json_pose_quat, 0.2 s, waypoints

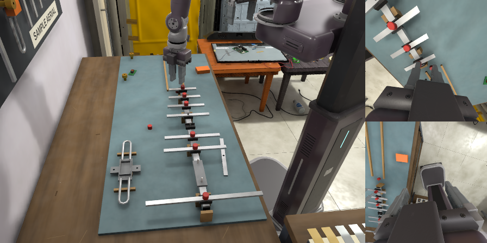R 344 67 260, 0 0 -100, 0 -100 0, 94. L 286 405 104, -2 0 -100, 90 43 -2, 30. Base. Camera -536 903 667, 66 -42 -63, -53 -85 2
{"right": {"position": [0.344, 0.067, 0.260], "rotation": [0.001, 1.000, 0.000, -0.001], "gripper": 0.094}, "left": {"position": [0.286, 0.405, 0.104], "rotation": [0.010, -0.536, -0.844, 0.006], "gripper": 0.030}, "base": [0.000, 0.000, 0.000]}

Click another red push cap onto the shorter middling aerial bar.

{"right": {"position": [0.344, 0.068, 0.260], "rotation": [0.001, 1.000, 0.000, 0.000]}, "left": {"position": [0.330, 0.378, 0.070], "rotation": [0.004, -0.472, -0.882, 0.005]}, "base": [0.000, 0.000, -0.001]}
